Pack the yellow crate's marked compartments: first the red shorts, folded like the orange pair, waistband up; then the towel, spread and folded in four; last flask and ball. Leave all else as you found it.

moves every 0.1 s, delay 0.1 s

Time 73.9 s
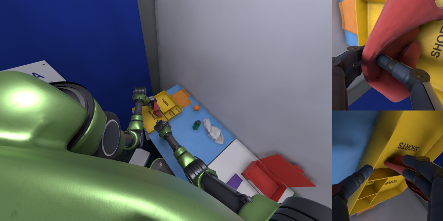C560 R489727348470577556416451522044t500469645i512530646m488530646e536649252 L469711392549579537437562453003t500492640i512472646m488471646e454652293

hold
L501496499
L501492499499500501500
L501488500
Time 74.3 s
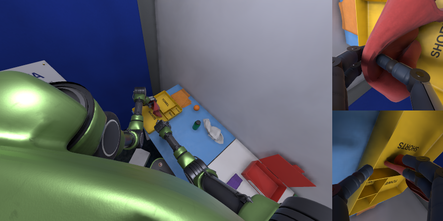C560 R489727348470577556416451522044t500469645i512530646m488530646e536649252 L469711392549579537437562453003t500492640i512472646m488471646e454652293

L501485500498500502500
L501483500498500502500
L501481501498500503500
L501481501
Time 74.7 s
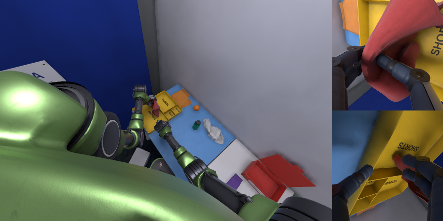C560 R489727348470577556416451522044t500469645i512530646m488530646e536649252 L470707393548580535436559451003t500492640i512472646m488471646e454652294

L501481501499501502500
L501484500499501502500
L501486500499500502500
L501490499
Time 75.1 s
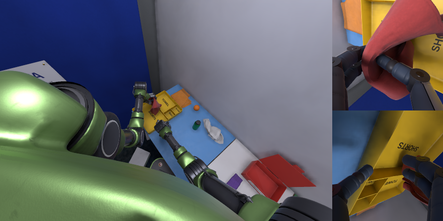C560 R489727348470577556416451522044t500469645i512530646m488530646e536649252 L470701393546582534434557451003t500492640i512472646m488471646e455652296

L500494499499500501500
hold
hold
hold
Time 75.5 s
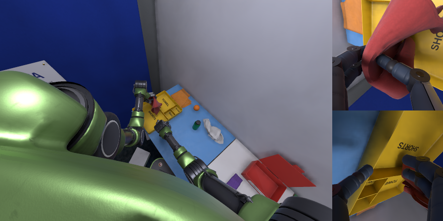C560 R489727348470577556416451522044t500469645i512530646m488530646e536649252 L470700393545583533433556450003t500492640i512472646m488471646e455651297

hold
hold
hold
hold
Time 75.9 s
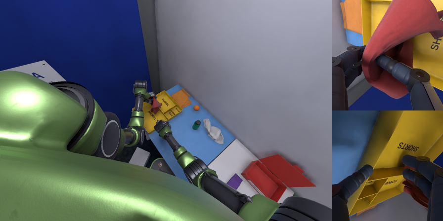C560 R489727348470577556416451522044t500469645i512530646m488530646e536649252 L470700393545583533433556450003t500492640i512472646m488471646e455651297

hold
hold
hold
hold
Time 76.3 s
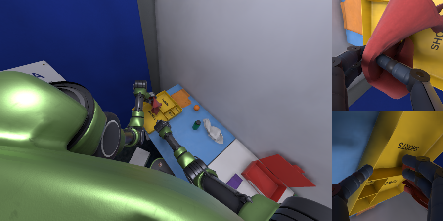C560 R489727348470577556416451522044t500469645i512530646m488530646e536649252 L470700393545583533433556450003t500492640i512472646m488471646e455651297

hold
hold
hold
hold
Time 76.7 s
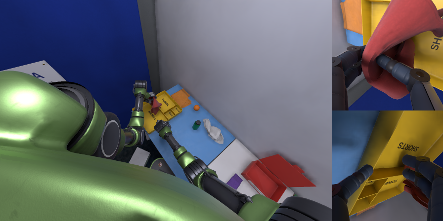C560 R489727348470577556416451522044t500469645i512530646m488530646e536649252 L470700393545583533433556450003t500492640i512472646m488471646e455651297

hold
hold
hold
hold
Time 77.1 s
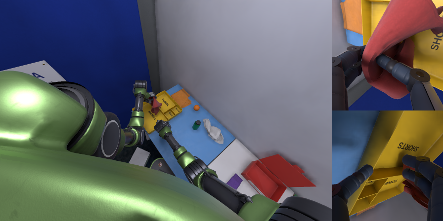C560 R489727348470577556416451522044t500469645i512530646m488530646e536649252 L470700393545583533433556450003t500492640i512472646m488471646e455651297

hold
hold
hold
hold
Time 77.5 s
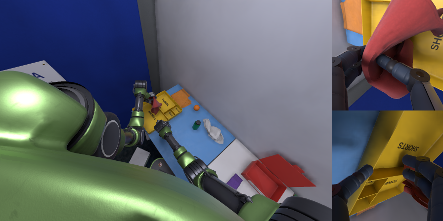C560 R489727348470577556416451522044t500469645i512530646m488530646e536649252 L470700393545583533433556450003t500492640i512472646m488471646e455651297

hold
hold
R501496500502498499500t500498500i500502500m500502500 L502497499
R502493502504496498500t500490500i500510500m500510500 L503496500501499499500
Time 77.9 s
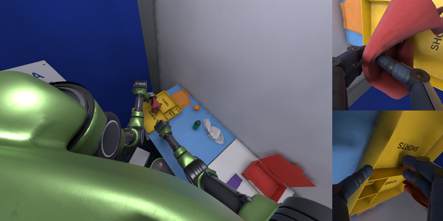C560 R489727348470577556416451522044t500469645i512530646m488530646e536649252 L470700393545583533433556450003t500492640i512472646m488471646e455651297

R503489504506495497500t500483500i500517500m500517500 L504494501
R503487505507494496500t500485500i500515500 L505493502501498499500
R503486506508493495500 L506492503501498499500
R504485507509491494500 L507492504501498499500
